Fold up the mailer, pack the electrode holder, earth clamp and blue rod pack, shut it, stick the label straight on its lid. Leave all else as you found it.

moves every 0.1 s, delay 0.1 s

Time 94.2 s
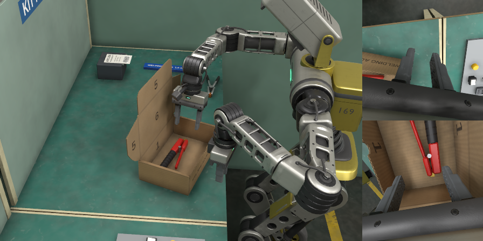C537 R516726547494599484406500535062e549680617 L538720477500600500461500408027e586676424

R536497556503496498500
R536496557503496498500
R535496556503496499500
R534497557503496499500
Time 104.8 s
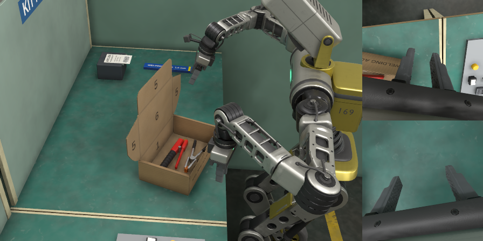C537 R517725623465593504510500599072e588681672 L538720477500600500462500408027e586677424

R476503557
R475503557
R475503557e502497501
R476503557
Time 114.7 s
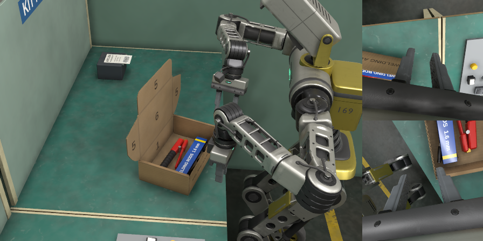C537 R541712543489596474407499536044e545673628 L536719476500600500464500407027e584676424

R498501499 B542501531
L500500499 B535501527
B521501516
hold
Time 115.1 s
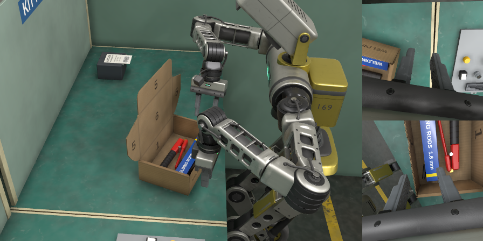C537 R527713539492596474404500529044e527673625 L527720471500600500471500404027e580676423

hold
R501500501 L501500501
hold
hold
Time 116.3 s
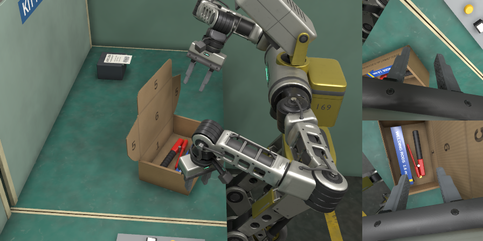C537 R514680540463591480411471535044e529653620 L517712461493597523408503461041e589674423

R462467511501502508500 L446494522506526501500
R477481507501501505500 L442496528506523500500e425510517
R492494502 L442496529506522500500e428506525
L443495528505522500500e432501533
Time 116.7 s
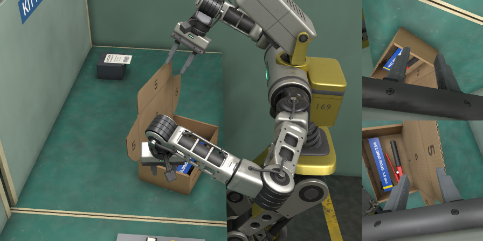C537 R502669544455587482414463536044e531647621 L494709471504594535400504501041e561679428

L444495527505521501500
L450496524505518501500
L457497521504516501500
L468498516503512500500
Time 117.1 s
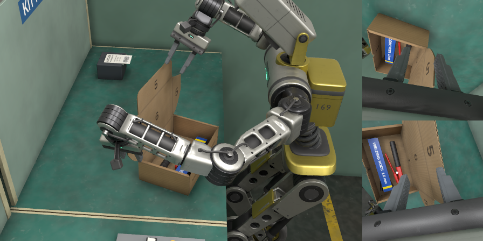C537 R501669544454587482414463536044e531647621 L472707482516590540405503531041e534678445

L484499508501506500500
hold
hold
L500500500
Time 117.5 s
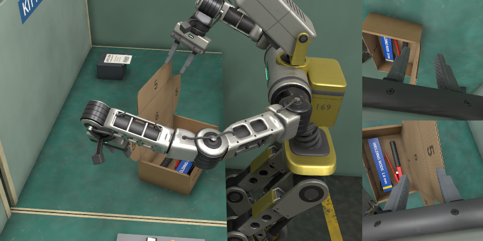C537 R502669544454587482414463536044e531647621 L466707486519590540408502539041e525676457

hold
hold
R501500500
hold
hold
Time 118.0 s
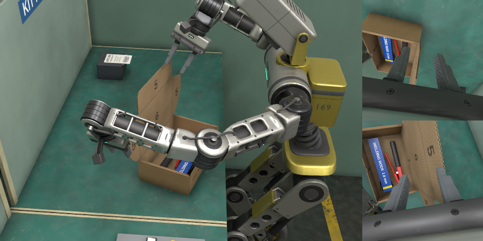C537 R502669544454587482414463536044e531647621 L466707486519590540408502539041e525676457

R480504507500499500500
R463509514
R473516511500499500500
R494520503500499500460
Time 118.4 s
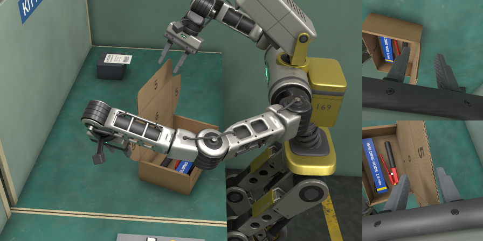C537 R494671547455587482414463535044e530650623 L466707486519590540408502539041e525676457

R508516496500499500460
R511509496500500500473
R507506497
R501506499501500502500
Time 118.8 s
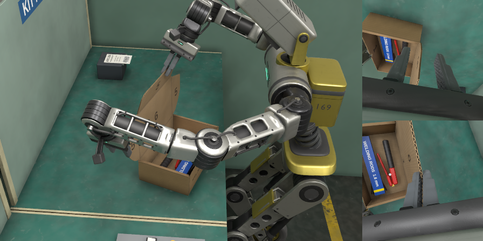C537 R495677547455587481414463534003e529653625 L466706486519590540408502539041e525676457

R496509501505500514500
R492514503510500526500
R489519504512500531500
R487522505513500532500
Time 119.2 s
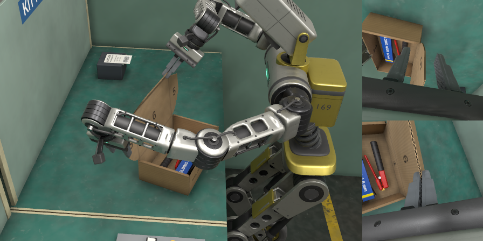C537 R494679547438577488424444532002e530651625 L466706486519590540408502539041e525676457

R488524504513500532500 L499500500
R491523503512500530500
R496515501508500518500
R503505499502500504500
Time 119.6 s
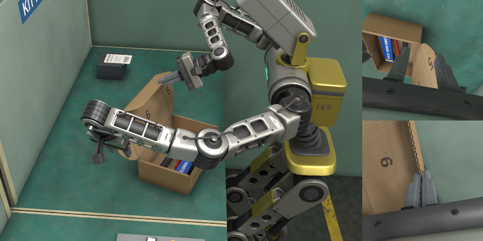C537 R489688549408539500461409516002e529651619 L466706486519590540408502539041e525676457

R520494492498500494500e504488492
R536488487496500486538e508479490
R535488487490500470500e504491505
R526488490484500456500
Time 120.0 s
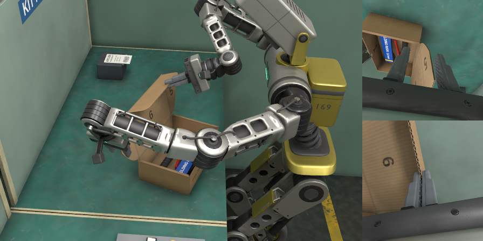C537 R500685545412548499453414518026e531646616 L466706486519590540408502539041e525676457

R522480492482500452500
R522472496483500457500
R523476519488499471500
R524487546492499485500
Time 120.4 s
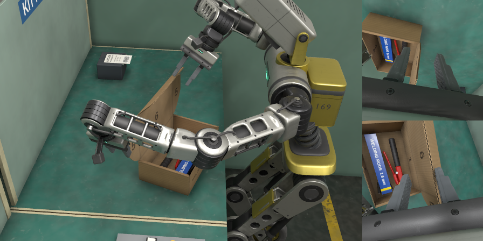C537 R508677542453587482415461535040e530650621 L466707486519590540408502539041e525676457

R524500562493499491500
R522513566494500491500
R517528563494500491500
R510541558494500491500
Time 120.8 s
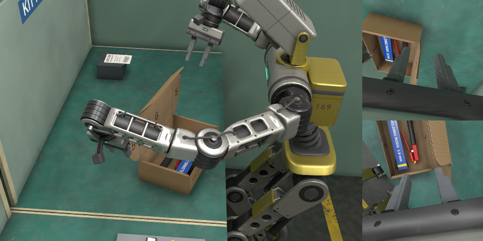C537 R519676566471591470409483537040e537659646 L466706486519590540408502539041e525676457

R494549547495499492500
R480551534496499494500
R471547525497500494500 L501501499500499500500
R470540520497500494500 L503500499
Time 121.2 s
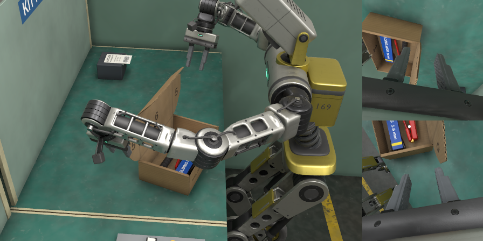C537 R516698588482590461407498537040e554681669 L466706486519590540408502538041e525676456

R481524512498500497500 L502500499500499499500
R493508505
hold
hold
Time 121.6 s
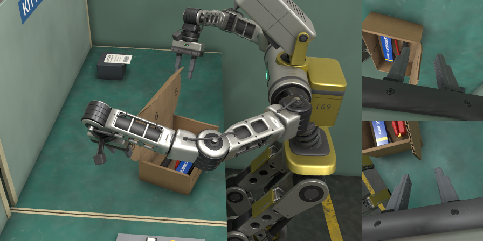C537 R509707592486590458407503537040e556685670 L466707485519590540407503537041e525676456

hold
hold
R501499499
hold
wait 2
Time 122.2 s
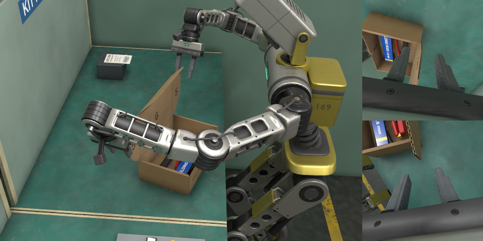C537 R510706592486590459407502537040e556684670 L466707485519590540407503537041e525676456

R494500483499500499500 L506500516499500499500
R488500468499500498500 L511500531
R489500471500500498500 L510501528499500499500
R494500483500501499460 L507500517500499499460
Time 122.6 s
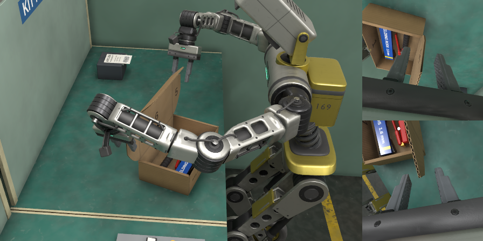C537 R506706583488590458407505537040e547685663 L470707495520590539407504537041e526678455

R498500492500502500500 L504499509500498499500
R502500496500506500500 L504500502500494500500
R509499494501521500500 L510500498500479501500e521502474
R515499489501537500500 L518500497499463501500
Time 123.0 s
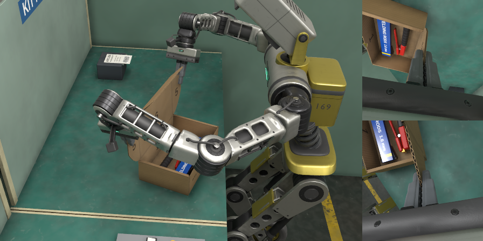C537 R506707580484590460411505545002e546684661 L472706497516590540404504529002e527679454

R516499485502544499500e487483488 L522499500499456500500
R514499483502546499512 L521499504498455500512
R511499479502546498500 L522499510498455500500
R509499474501544498524e469471447 L523499514498456500524
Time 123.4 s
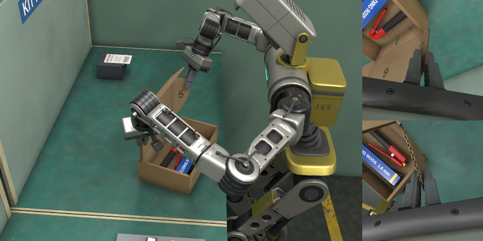C537 R512706574464591480457503590014e541678656 L481706497487591539407502464014e542680438

R507499473501527499500e478473455 L522499517499473499500
R505499473500503500510e488487472 L522499518501497499510
R503499475499485500500 L519500519501516499500
R500499478498475500500 L515500518501525499500
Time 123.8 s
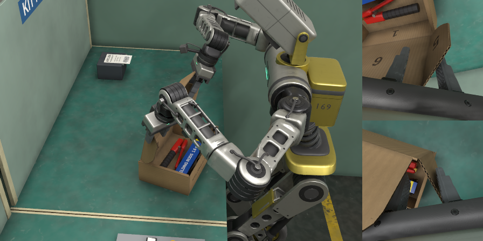C537 R514706562461592491483502598042e530669639 L490706503477591534420502440042e548678434

R499499484498477501500 L510501515501523499500
R499499493498484501500 L506501511501517499500
R504499509497479501500 L499502494501522499500
R511499530496468501500 L491502473502533498500
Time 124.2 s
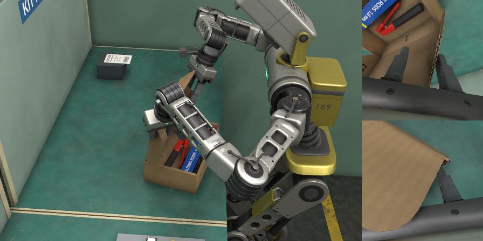C537 R515706560465592481457502590044e530671639 L492705505487591539407502464044e547679435

R513500545496462501510 L481502459502537498510
R505501546496462502500 L473500461504537499500
R496501542496464502515 L469501470505536499520
R482502528495470502500 L469502491505530499500
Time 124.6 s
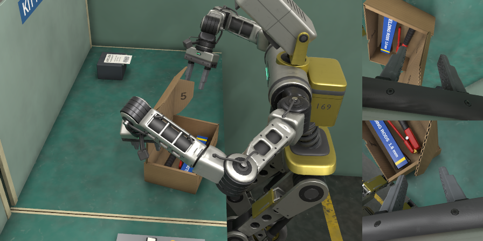C537 R518706577479589460417505555062e547679662 L483706490512589544402505518062e541680439

R469502511495476502500 L470502512505524498500e460491541
R463502502495478502500e493506495 L470502522504521498500e460484549
R473502500497484502500e489505490 L478501519503515499500e472486541
R488501501499493501500 L490501511501507500500
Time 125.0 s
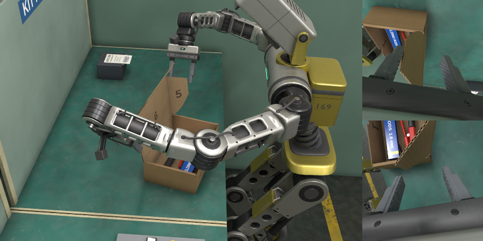C537 R506706583493585448403505522062e551684666 L470706494531585542415505552062e524677457

hold
hold
hold
hold
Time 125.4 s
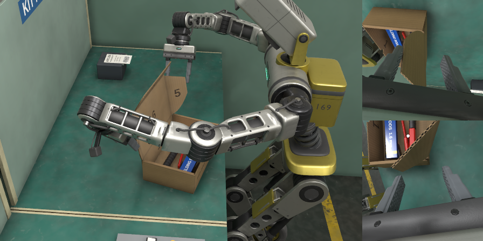C537 R504706583494585448402505518062e550685664 L469707495532585542416505555062e521675463

hold
R500501501
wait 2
L500500501500499501500
L499500495499496501500
L499500489498493502500
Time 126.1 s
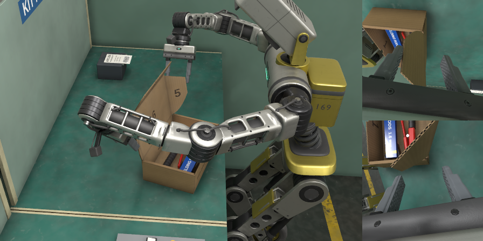C537 R504707583494585448402505519062e550685665 L469707494531586542415505553062e522675462

L497500485497492502500
L496500484497493502500
L497500491498496501500
L499500497
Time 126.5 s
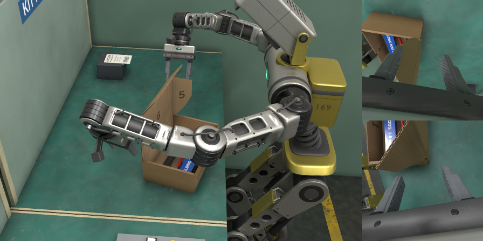C537 R504707583494585448402505519062e550685665 L468707489525588541411504544062e524675458

hold
hold
R525498503503512499490 L511500492499490499490
R548497505507524497482 L521499486499480499482
R545497500507533497500 L523498487498479500500
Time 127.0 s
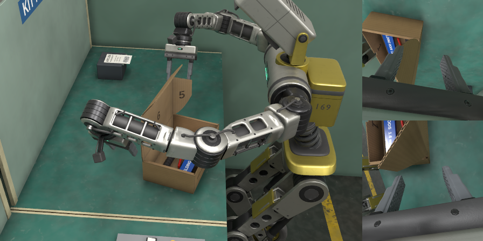C537 R508707584492586450403505526060e552684667 L469707488523588541408505539052e526676455

R528499495506539497500 L517499494496482501500
R515500491504542497496 L512500500496485500496
R507499487503544498500 L511499503498486500500
R499499485502541499500 L509500508500487500500e513499489
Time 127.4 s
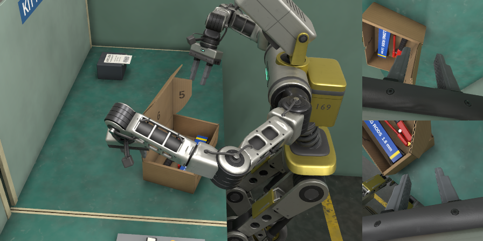C537 R523706582472591468432505573040e551677666 L477706484510590542401505511040e538678441

R485501485501525499500 L504501518e504499497
R475502487 L500500526500498500500e495499505
R477502491 L499500525e492500507
R485500494500500500460 L500500516500500500460e494499505
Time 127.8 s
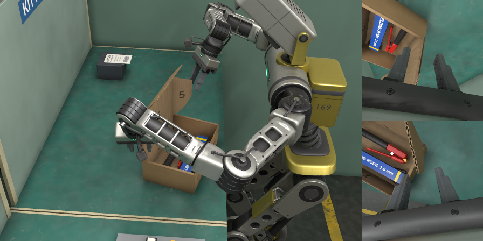C537 R516706575464592483465503594040e539673654 L479706493504591542400505499040e539678440

R493500497 L500500507
R498500499
R500500500 L500500501
R500500499499501500500 L503500501500496499500
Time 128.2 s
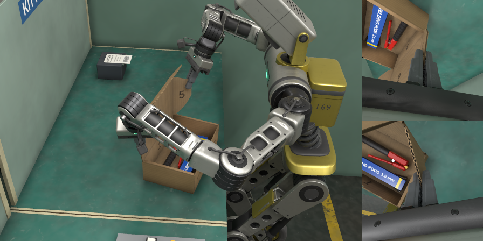C537 R513706574464592484465503594002e538673653 L479706495504591542400505499003e539677441

R501500496499507500500 L512500503499477499500
R502500494500512501500 L520499506498459500500
R502500493500514501500 L523499510498453500500
R502500493500513500512 L520499512498455499512
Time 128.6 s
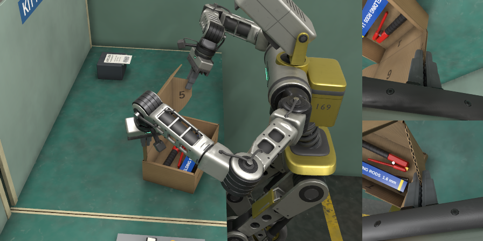C537 R513706573463592488475502597002e536672650 L483706496488591539406503466002e546677435

R501500495500509500500 L512499509499472499500
L505500504500491499500
hold
hold
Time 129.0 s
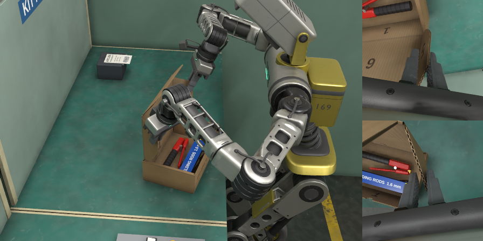C537 R514706571461592494488502599014e533670645 L489706500473592529430502429015e551677432

R500500498 L502500502500500499500
R501500494499499500518 L504500505500500499518
R503500486499494500500e497495491 L510499511500505500500
R504499478499488500528e495495487 L516499516501512500519e501497501
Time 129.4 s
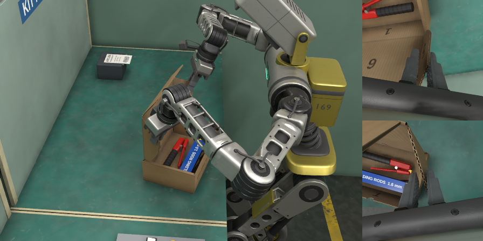C537 R514706570461592493487502599014e533670644 L490706500474592529430503429023e550677433

R503499477499481500500e495504490 L516499517501520500500
R501499480499475501500e498507499 L512499517501525499500
R500500488498480501500 L507500512501521499500
R501500498499487500500 L502500502501514500500
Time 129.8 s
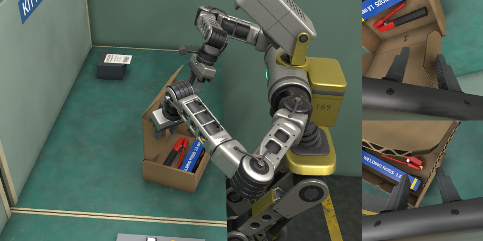C537 R515706560464592482461503592042e531670641 L496706507483592536413503450043e549675433

R506499519499480500500 L494500480502520500500
R512500541498469501510 L487500459502531499510
R509501550497464501500 L480501455503536499500
R501502548496463502500 L473501461504536500500
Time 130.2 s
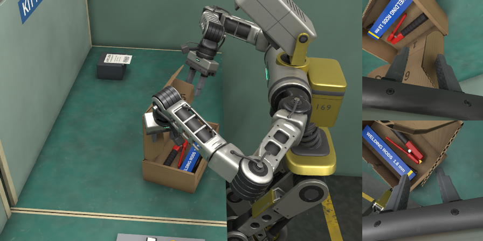C537 R518706568472591469433505575047e539675654 L494706499497591542402505482052e549677433

R490502539495465502510 L469502472505535499510
R473502521495470502500 L466503497505530498500
R460502505494473502500 L464504517505526498500
R464503498495479502500 L470503520504520499500
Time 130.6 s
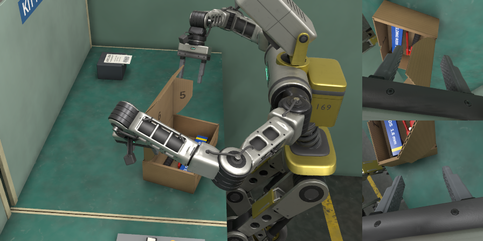C537 R513706584489587452406506532062e554683668 L481706489521587545406506533063e535678444

R482502499498490501500 L485501512502510500500
hold
hold
hold
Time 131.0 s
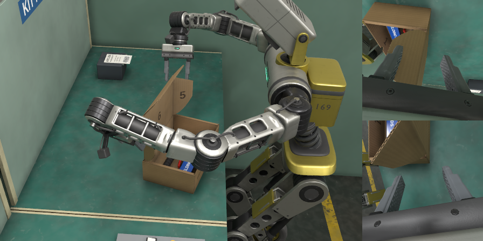C537 R504707584498585447401506513062e549685664 L473706495530585544414505550063e525677456

R500502486494494504506 L508502511506506499506
R502503472489488507500 L517504521512512499500
R506503470492491504500 L521504521509509499500e507510491
R508501473497497501500 L521501518503503500504e510504487
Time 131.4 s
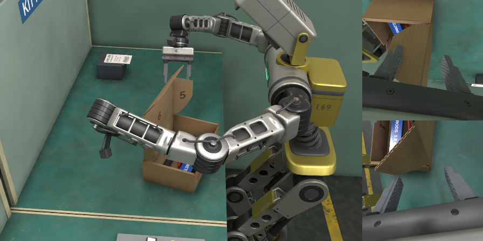C537 R504708578498580440400501504068e548688663 L477707500535580548418501558063e525680456

R505500474 L519500520501500500500
R501500475500500501490 L516500521501500500490
R505502482500500502500 L514502512501500501500
R512502490501500503500 L515502502501500502500
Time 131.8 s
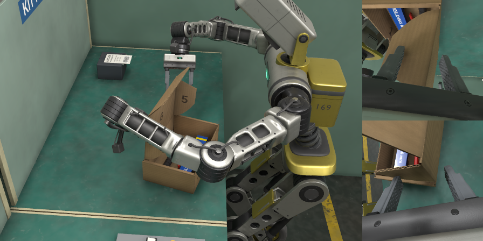C537 R506708566499579439400499501058e543690657 L486708509536579549420499560058e530682450

R517505494501500504500 L517505496501500504500
R518508494502500506500 L519509494502500506500
R523514493503500509500 L523514493503500509500
R527519492503498511500 L527519491503502511500
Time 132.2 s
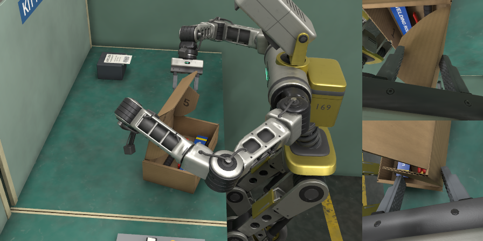C537 R512710563494580440400493501058e543690658 L493710507531580551420493560058e536684444

R526522494505489510500e501502500 L525522490501511512500
R523524497508480509500 L520525489499521512500
R518527499509478509500 L516527491498522512500
R514527499509481509500 L512526493498518511500
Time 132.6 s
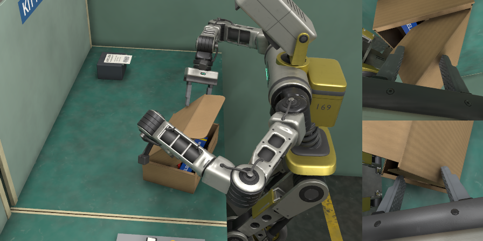C537 R524721560490584447405476480058e544692658 L504721502525584548438476574058e549687434

R507511500505489504500 L506511496498511505500
R500492502500497497500 L498492498498503498500e492496504
R492474509497504492500 L489474497498497492500e483492509
R488463518495508490500 L481463492499492489500e477489513
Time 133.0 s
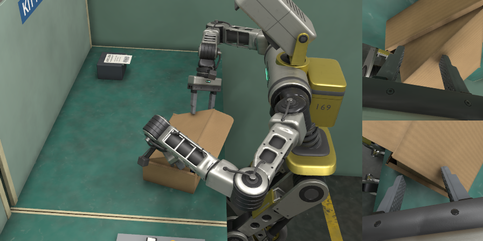C537 R526722561495586450409475467058e544690658 L505722500527587543448476582058e546685435

R488461530495510491500 L474461482500489490500
R491466537495511494500 L472466475500488492500
R496480525497508497500 L482480482
R499494508 L494494494500498499500
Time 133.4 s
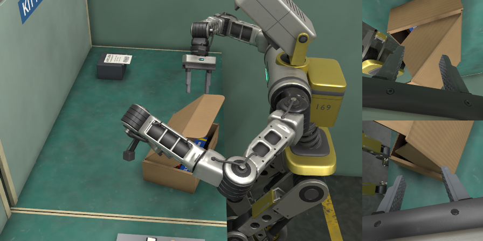C537 R522708572497583444403484481058e551686666 L495708493531583546435484574058e541682439

hold
hold
hold
hold
